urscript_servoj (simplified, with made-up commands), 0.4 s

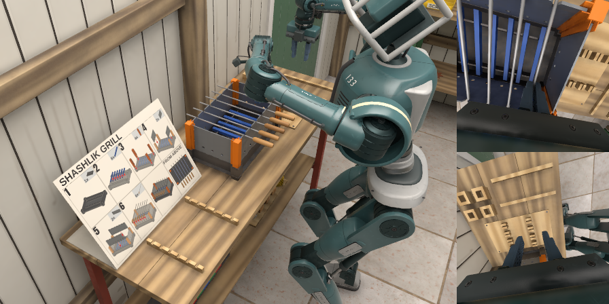R joints 105 89 -89 129 -79 102 -35, 308 -360 218, 0 0 -100, -97 24 0, 38. L joints 101 -11 -102 73 105 -80 67, 410 -138 149, 0 0 -100, -24 -97 0, 4. Torso joints 357. Base. Camera 161 1125 1041, 20 -72 -67, -96 -28 0
right: servoj([1.8389, 1.5494, -1.5593, 2.2496, -1.3847, 1.7859, -0.6035])
right: rq_move(167)
left: servoj([1.7610, -0.1922, -1.7813, 1.2664, 1.8276, -1.4000, 1.1693])
left: rq_move(246)
set_torso([0.357])
set_base([0.000, 0.000, 0.0000])

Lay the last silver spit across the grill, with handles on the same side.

left: rq_move(167)
